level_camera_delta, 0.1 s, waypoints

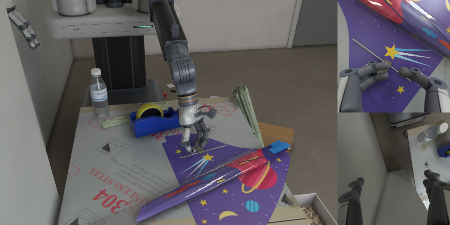R -447 302 830, 0 100 0, 100 0 -6, 126, tips 0 -75 146, 12 74 147, -12 74 147. L 85 609 733, 19 94 -30, -55 -15 -82, 19, tips 0 18 130, 12 -17 131, -12 -17 131. Camera 626, 0 54 84, 100 0 0

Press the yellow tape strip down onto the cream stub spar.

R500500501 L510501499499491499500t500500499i500500499m500500500
